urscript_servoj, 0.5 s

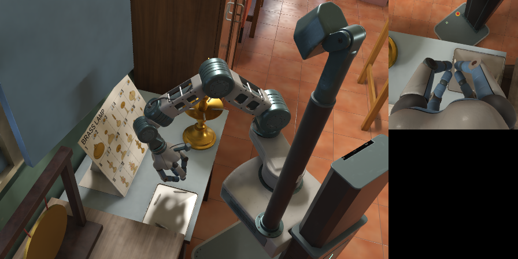R joints 17 -83 46 90 -17 70 -16, 304 261 109, -27 -38 -88, -17 92 -34, 15, tips 0 -17 158, 17 0 158, 0 17 158, -17 0 157. Torso joints 572. Base. Camera -376 748 1217, 55 -43 -72, -56 -83 7
servoj([0.2924, -1.4474, 0.8047, 1.5713, -0.2922, 1.2298, -0.2815])
rq_move(232)
set_thumb([0.000, -0.017, 0.158])
set_index([0.017, 0.000, 0.158])
set_middle([0.000, 0.017, 0.158])
set_ring([-0.017, 0.000, 0.157])
set_torso([0.572])
set_base([0.000, 0.000, 0.0000])

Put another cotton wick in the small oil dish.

servoj([0.2458, -1.4192, 0.9726, 1.5229, -0.2431, 1.1257, -0.3774])
set_base([0.000, 0.000, -0.0001])
